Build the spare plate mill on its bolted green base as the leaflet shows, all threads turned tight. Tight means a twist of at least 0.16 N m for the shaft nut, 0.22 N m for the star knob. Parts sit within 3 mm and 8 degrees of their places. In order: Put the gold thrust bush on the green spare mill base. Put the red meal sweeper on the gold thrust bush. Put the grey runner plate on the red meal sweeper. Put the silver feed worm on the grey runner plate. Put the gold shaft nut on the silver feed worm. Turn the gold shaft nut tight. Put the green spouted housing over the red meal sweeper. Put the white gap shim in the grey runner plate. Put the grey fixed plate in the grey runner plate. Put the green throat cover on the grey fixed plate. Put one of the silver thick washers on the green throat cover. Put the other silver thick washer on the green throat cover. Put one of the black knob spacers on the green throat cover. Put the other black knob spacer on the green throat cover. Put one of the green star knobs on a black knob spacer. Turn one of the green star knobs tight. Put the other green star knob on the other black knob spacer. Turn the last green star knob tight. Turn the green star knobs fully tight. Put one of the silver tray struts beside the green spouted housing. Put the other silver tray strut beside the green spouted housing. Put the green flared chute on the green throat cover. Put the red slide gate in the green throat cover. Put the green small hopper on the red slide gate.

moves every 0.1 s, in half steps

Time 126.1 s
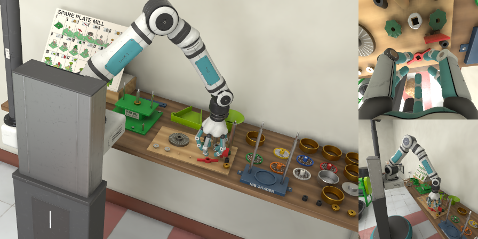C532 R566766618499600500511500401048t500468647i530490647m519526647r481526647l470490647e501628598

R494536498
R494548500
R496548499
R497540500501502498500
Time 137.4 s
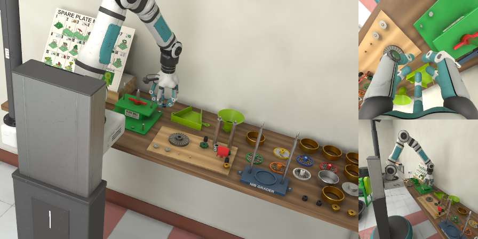C532 R517747666499600501541499591038t500472647i525492646m516522646r484522646l474492646e469615609

R572544435498504499500
R572542435
R569542438498502499500
R550542454498502499500
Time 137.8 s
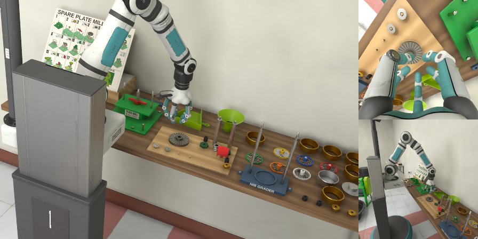C532 R532757653499600501543500590040t500472647i526492646m516522646r484522647l474492646e480619609

R530540471
R512524486
hold
R498498499
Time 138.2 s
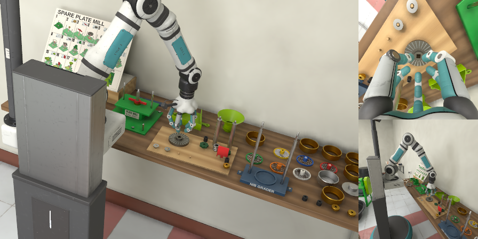C532 R536763649500600500543500590040t500472647i526492646m516522646r484522647l474492646e485621610

hold
hold
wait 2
R497498500
hold
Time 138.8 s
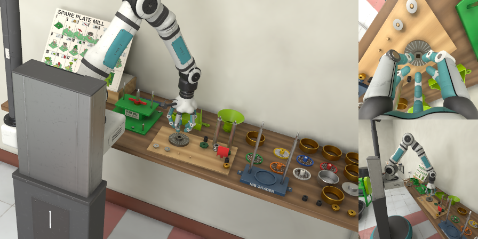C532 R536763649500600500543500590040t500472647i526492646m516522646r484522647l474492646e484621610

hold
hold
R500516497
R500536497
R498548499
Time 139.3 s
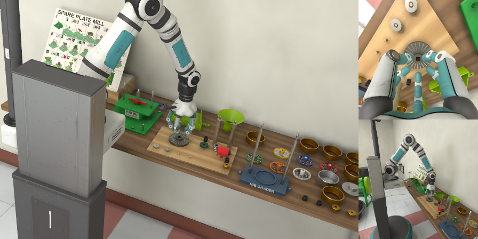C532 R536768649500600500543500590040t500472647i526492646m516522646r484522647l474492646e486623612

R498548499
R498538499
R500526497
hold
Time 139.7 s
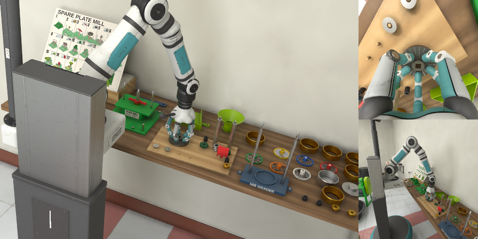C532 R536775649500600500543500590040t500472647i526492646m516522646r484522647l474492646e491627615

R498502499
hold
Rt500504500i497501500m498497500r502497500l503501500
Rt500505500i496501500m497496500r503496500l504501500
Rt500505500i495501500r503496500
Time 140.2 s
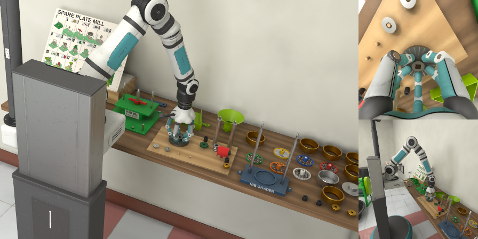C532 R536775649500600500543500590035t500475647i524492647m515521647r485521647l475492646e491628616

Rt500505500i495501500m497496500r503496500l504501500
Rt500505500i495502500m497496500r503496500l504501500
Rt500503500i495502500m497496500r503496500l504501500
Rt500500499i500501500m500499500r500499500l504501501
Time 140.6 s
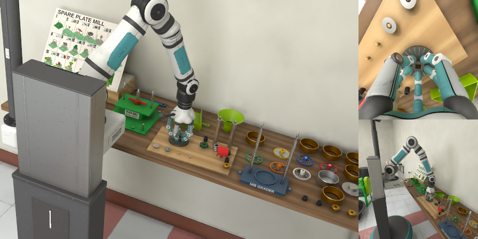C532 R536775649500600500543500590027t500478647i520493648m512517647r487517648l479493647e491627616

Rt500505498i494502497m497495497r504495497l505502498
Rt500512494i486505492m492488492r509488492l513504493
Rt500517491i478507487m487482487r514482487l520507487
Rt500517491i477507486m486481486r514481486l521507486
Rl520507487
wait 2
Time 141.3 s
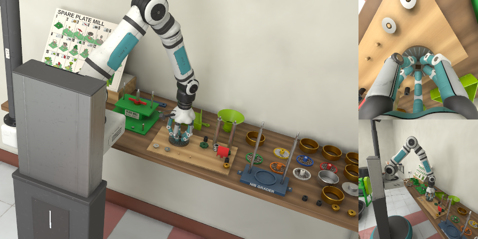C532 R536776649500600500543500590024t500480646i519494646m511516646r488516646l481494646e491628616

R496472502
R488446508501496498500
R468426525501486498500
R451420542500478500500
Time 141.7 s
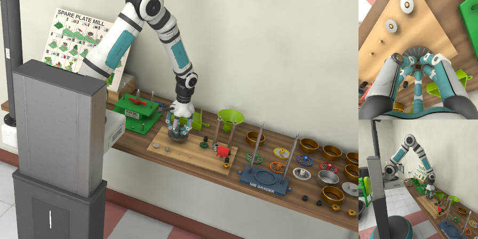C532 R533767652500600501539499592024t500480646i519494646m512516646r488516646l481494646e485623613

R443422551500476500500
R442426553500474500500
R440428551500474500500
R442428553499474502500
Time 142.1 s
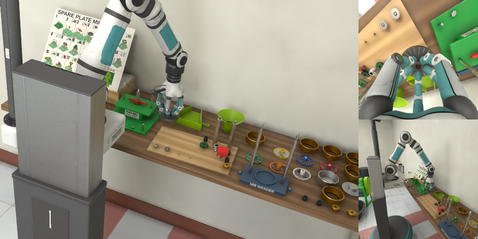C532 R521751663501600500522500598024t500480646i519494646m512516646r488516646l481494646e472616610

R442428553499474502500
R440430554502474501500
R436444556502472501500
R434460559500470500500
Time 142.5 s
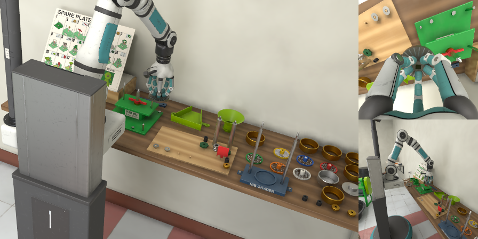C532 R508738675501600500502500600024t500480646i519494646m512516646r488516646l481494646e463613608

R430478563500468500500
R427490567502468501500
R427504564502468501500
R436514556502472501500
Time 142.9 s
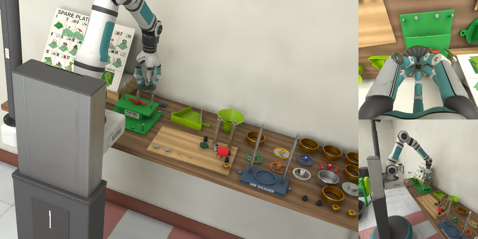C532 R493736690501600500479500598024t500480646i519494646m512516646r488516646l481494646e460614613

R457522534500482500500
R481524516500490500500l521505487
R496516502
R503502497502500501500
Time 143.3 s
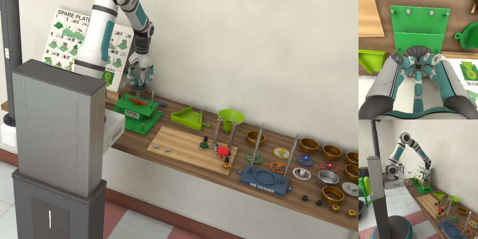C532 R486742695501600499469501595024t500480646i519494646m512516646r488516646l481494646e459616619

hold
hold
R500496497
hold
R501500498
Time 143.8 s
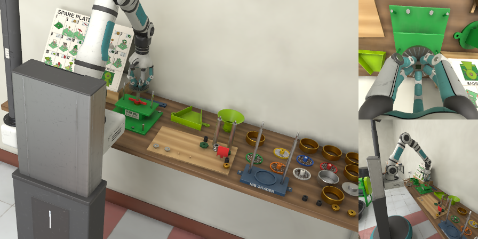C532 R487742695501600500470500595024t500480646i519494646m512516646r488516646l481494646e459616619

R503506497500496503500
R503510497
R501512496
R498512496
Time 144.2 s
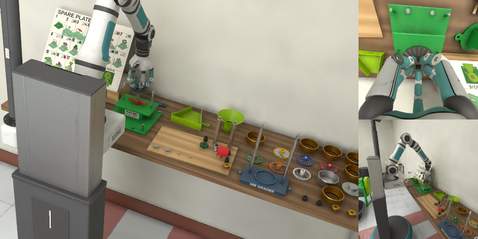C532 R487745695499600500468500595024t500480646i519494646m512516646r488516646l481494646e460617620

R500510497
R501508498
R501504498
R501502498
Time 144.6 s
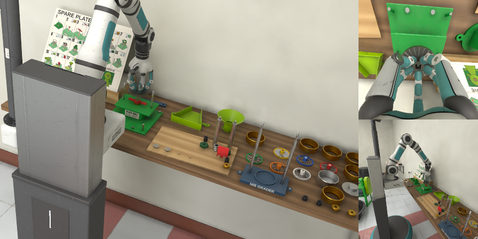C532 R487747695499600500468500595024t500480646i519494646m512516646r488516646l481494646e461618622

R501502498
R501502498
hold
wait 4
R503494497
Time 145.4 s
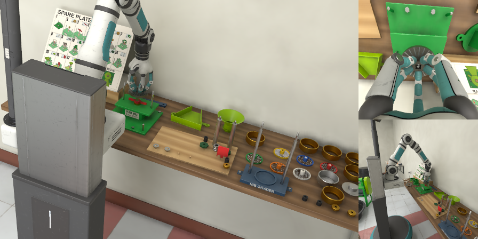C532 R487748695499600500468500595024t500480646i519494646m512516646r488516646l481494646e461619622

hold
hold
hold
R500510497
R501526496t500515492r513481487l521507487
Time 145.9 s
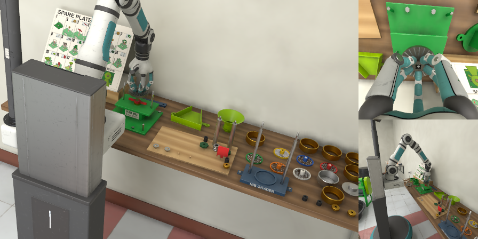C532 R487749695499600500468500595024t500480646i519494646m512516646r488516646l481494646e461619623

R503536497
R501534498
R500526497
R500518497t500512494i483505490m490486491r510486491l516505490
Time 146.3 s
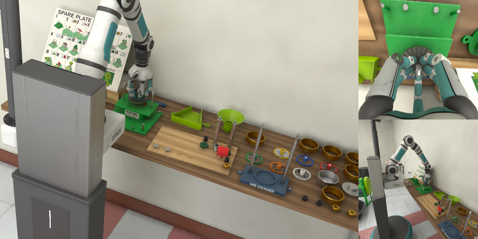C532 R487757695499600500468500595024t500480646i519494646m512516646r488516646l481494646e463622627

Rt500504498i494502497m496495497r504495497l506502497
R503498497t500499500i501500500m500501500r500501500l499500500
hold
Rt500499500m500501500r499500500
Ri500500499r499500500l499500500
Rt500497499i502499499m501502499r498502499l497499499
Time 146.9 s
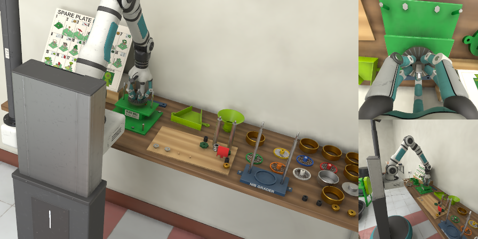C532 R487758695499600500468500595028t500478647i521493647m513518647r487518647l479494647e463622628

Rt500496499i504498499m502503499r497503499l496498499
Rt500497500l498499500
Ri502499500r499502500
Ri501500501l500500501
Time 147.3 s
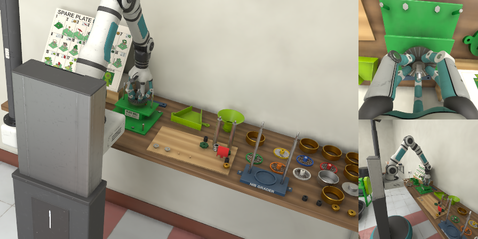C532 R487758695499600500468500595036t500474647i525492647m515521646r485521646l476492646e463622628

hold
Rl499500500
Rm500500501
hold
R500494497
R500474497
R503448497
R513428490500502500500
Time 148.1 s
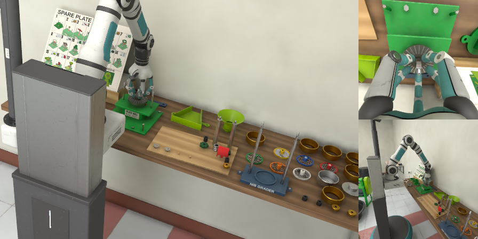C532 R487753695499600500468500595036t500474647i525492647m515521647r485521646l475492646e462620625

R527422481502504501500
R551436465504508501500
R577458450506512500500
R592478442507514498500
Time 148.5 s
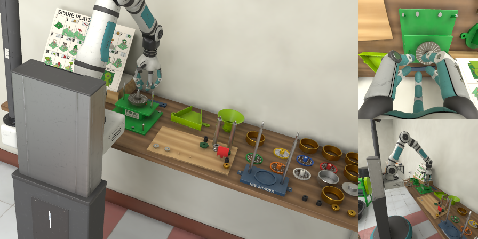C532 R497740688499600503473497596036t500474647i525492647m515521647r485521646l475492646e462615614

R593492440506514500500
R576498449506512500500
R554500462506508500500
R528498479
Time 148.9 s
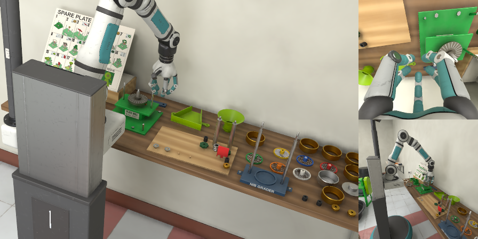C532 R513739678500600508482492598036t500474647i525492647m515521647r485521646l475492646e466614608

R509498492500502500500
hold
hold
hold
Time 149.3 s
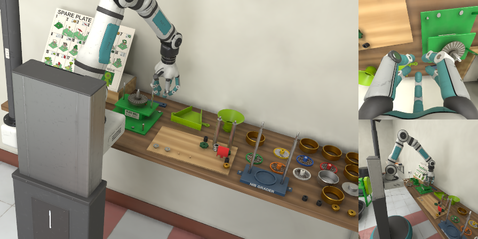C532 R514739677500600508483492598036t500474647i525492647m515521647r485521646l475492646e466614608

Rt500499500i501500500m501500500r499500501l499499501
Rt500490504i513496504m506507503r494507504l488496504
Rt500470506i542486505m518524505r482524506l460487506
Rt500450503i565479496m530541503r471541503l438480497
Rt500450497i566478485m531543497r469543497l432478484
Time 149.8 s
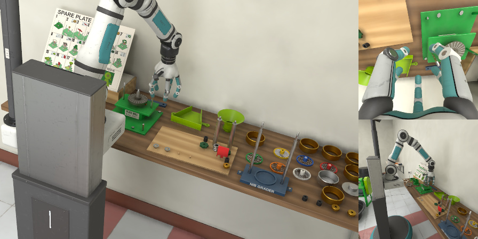C532 R514739677500600508483493598089t500446653i560480653m530542653r470542653l441481653e466614608

Rt500464494i550484478m522531494r477531494
Rl476492487
Ri514496490l488496491
Ri506498495l491497493
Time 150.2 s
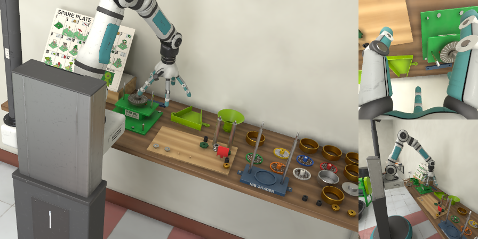C532 R514739677500600508483493598158t500411647i609465632m552572647r447572647l395466636e466614608

Ri504499497
R505498494t500506500m498498500r502498500l495498496
R516500487501502498500t500510500m496495500r504495500
R527500481503504500500t500512500m495492500r506493500
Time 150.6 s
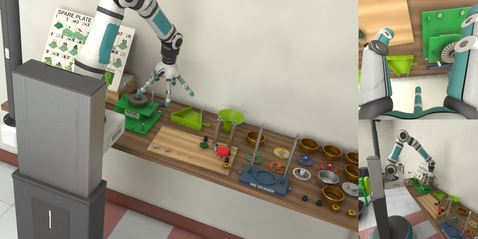C532 R516739676500600508483492598155t500416647i613464629m550570647r449570647l387463629e466614608

R530498478503506500500t500509500m494491500r506492500
R531498479503506500500t500507500m494491500r506492500
R530498478503504500500t500505500m494491500r506491500
R530500478503504500500t500504500m494491500r506491500
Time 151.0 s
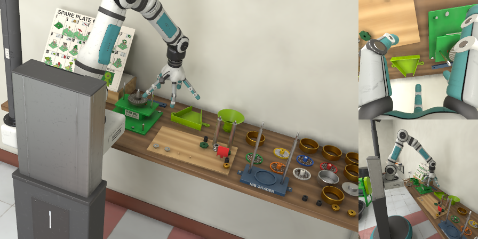C532 R522739672500600510487490599131t500426647i613464629m543559647r457560647l387463629e468614606

R531500479503506500500t500505500m494491500r506491500
R532498478503506500500t500506500m493491500r506492500
R531498479503504500500t500507500m493491500r506491500
R530498478503504500500t500508500m493491500r507491500
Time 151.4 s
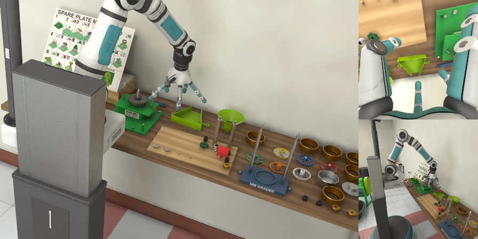C532 R529739668500599512490488599109t500433647i613464629m535548647r464550647l387463629e471614605

R530500478503506500500t500508500m493491500r507491500
R530500478t500508500m493491500r507491500
R530498478502504501500t500508500m493490500r507491500
R530498478503506500500t500508500m493490500r507491500
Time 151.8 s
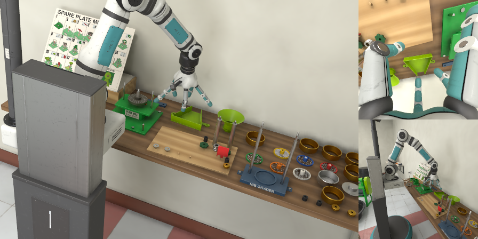C532 R535739664500599513494487599085t500443647i613464629m527538647r472539647l387463629e473614604

R531500479503506500500t500509499m493490499r507490499
R531500479503504500500t500510499m493491499r507490499
R531498479503504500500t500511500m497495500r503495500
R530498478503506500500t500511500m497496500r503496500
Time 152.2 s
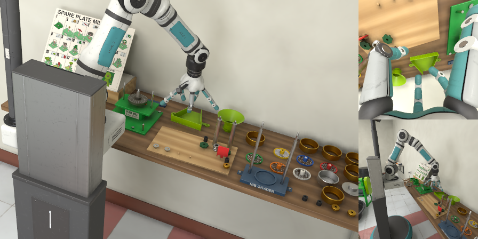C532 R542739659501599516497484599060t500455646i613464629m520527646r479529647l387463629e476615603

R530498478t500511500r502497500
R530500478503504500500t500503500r501499500
R530500478503506500500t500505498i498500501m496495498r504494498l502501502
R530500478503506500500t500502500i499500500m500500501r501499500l500501500
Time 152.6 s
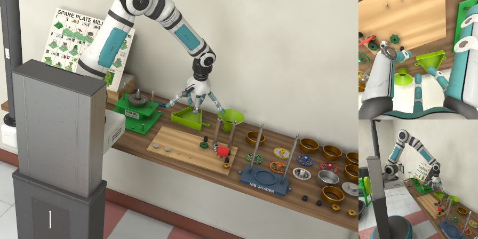C532 R549740655501598518501482598050t500464646i613464630m518525646r481526646l388463629e479616602

R530498481502504501500t500504500m501501500l500500499
R531498479502504501500i502499499
R530498478503504500500t500503499i501500500m499498499r502498499l500499500
R528500477503506500500t500508497i498501502m495493497r505493497l502500502
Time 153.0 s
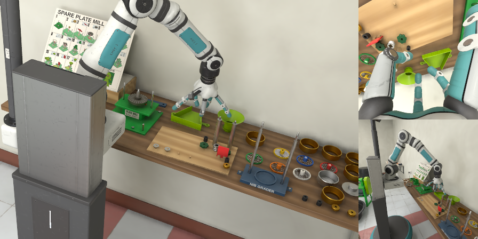C532 R555740651501598519505481598047t500468646i613463629m518525646r482525646l388463629e482617601

R528498479503506500500t500499500i500500501m500501500r499500500l499500500
R530498481503506500500t500499501
R530498481503504500500t500497502m503504502r497504502l499500499
R530500478503504500500
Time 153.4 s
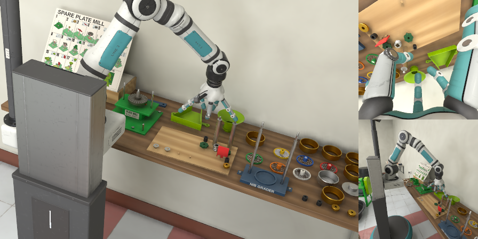C532 R562740647502598521508479597046t500469646i612464629m518525646r482524646l387463629e485618600

R530500478503504500500
R530500478502506501500
R530498481502506501500
R528502479503504500500
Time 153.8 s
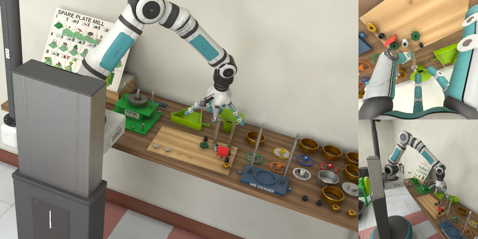C532 R568740642501597522512478597047t500469646i612464629m519526647r482525647l388463629e489620598

R527506481503504500500
R524514481503504500500
R521524484503504500500
R516534487
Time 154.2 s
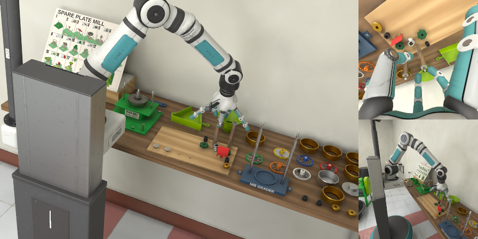C532 R574743639502597525515475596047t500469646i612464629m519526647r482525647l387463629e494623598

R507548492
R500554497
R497558500
R497556500
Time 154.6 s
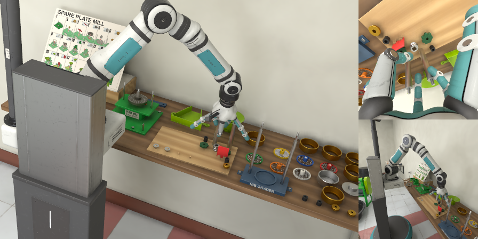C532 R575754638502597525515475596047t500469646i612464629m519526647r482525647l387463629e500628599

R498550499500500500500
R497536497
R498518499
hold
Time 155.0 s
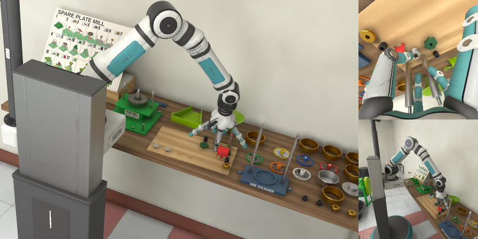C532 R575763638502597525515475596047t500469646i612464629m519526647r482525647l387463629e504631600

hold
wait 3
R496498499
hold
R496498499
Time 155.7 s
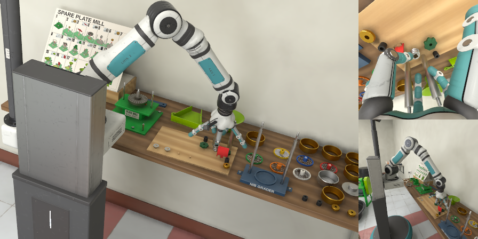C532 R575763638502597525515475596047t500469646i612464629m519526647r482525647l387463629e504631600

hold
hold
R497516500
R496534502
R496548502
